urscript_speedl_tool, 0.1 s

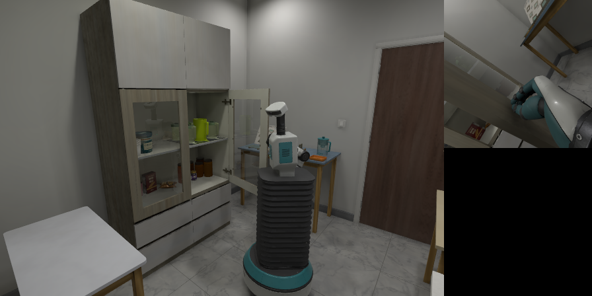R 405 792 2102, -99 -5 15, 15 0 99, 0, tips 15 42 124, 23 50 125, 6 50 125, -10 41 60, -21 40 55. Base. Camera 1558, 0 23 97, 100 1 0

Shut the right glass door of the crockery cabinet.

speedl(in_tool([-0.006, -0.130, 0.171, 0.22, -0.16, 0.01]), a=5)
rq_move(255)
set_thumb([0.000, 0.000, 0.000])
set_index([0.000, 0.000, 0.000])
set_middle([0.000, 0.000, 0.000])
set_ring([0.000, 0.000, 0.000])
set_little([0.000, 0.000, 0.000])
set_base([0.000, 0.000, 0.00])
